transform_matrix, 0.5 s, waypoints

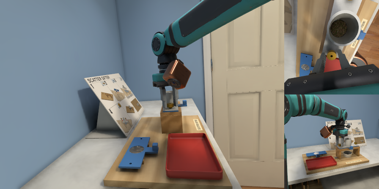R 653 59 134, 0 0 -100, -14 -99 0, 36. Camera 162 400 279, 90 -41 -16, -43 -90 -10
matrix: 0.990 -0.144 -0.001 0.653 -0.144 -0.990 0.003 0.059 -0.002 -0.003 -1.000 0.134; gripper: 0.036

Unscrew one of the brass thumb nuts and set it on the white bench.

matrix: 0.455 -0.890 -0.002 0.653 -0.890 -0.455 0.002 0.059 -0.003 0.001 -1.000 0.134
